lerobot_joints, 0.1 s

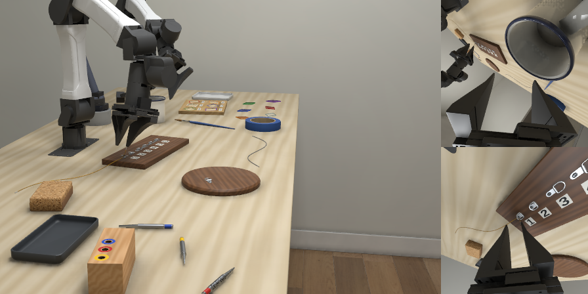R joints -25 -3 123 58 106 19, 245 -422 56, -8 -27 -96, 69 68 -24, 26. L joints 48 -29 144 13 76 30, 215 37 109, 33 -73 -60, 52 67 -52, 75. Camera 753 -1812 432, -18 95 -26, 98 19 1
{"right_j1.pos": -24.9, "right_j2.pos": -2.9, "right_j3.pos": 122.5, "right_j4.pos": 57.8, "right_j5.pos": 106.0, "right_j6.pos": 19.4, "right_grip.pos": 35, "left_j1.pos": 47.5, "left_j2.pos": -28.6, "left_j3.pos": 144.4, "left_j4.pos": 12.8, "left_j5.pos": 75.7, "left_j6.pos": 29.9, "left_grip.pos": 100}

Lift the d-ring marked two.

{"right_j1.pos": -32.0, "right_j2.pos": -2.9, "right_j3.pos": 121.5, "right_j4.pos": 57.8, "right_j5.pos": 103.5, "right_j6.pos": 26.6, "right_grip.pos": 35, "left_j1.pos": 47.5, "left_j2.pos": -28.6, "left_j3.pos": 144.4, "left_j4.pos": 12.8, "left_j5.pos": 75.7, "left_j6.pos": 29.9, "left_grip.pos": 100}
